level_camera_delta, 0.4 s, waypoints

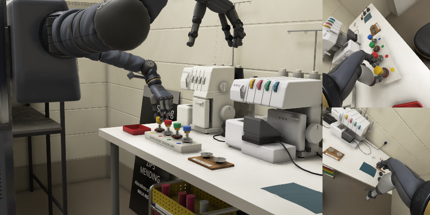R 123 -5 1038, 0 100 0, 91 0 42, 96, tips 15 -12 123, 21 106 124, 4 106 125, -13 107 122, -28 104 102. L -6 299 1729, 0 100 0, -58 0 82, 32, tips 15 -23 125, 23 -70 125, 6 -70 125, -10 -40 66, -21 -39 60. Base. Camera 1134, 0 15 99, 100 -1 0

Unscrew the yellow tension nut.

R501500500 L500500499500596500499t500500500i500500500m500501500r500500500l500500500 B500500500
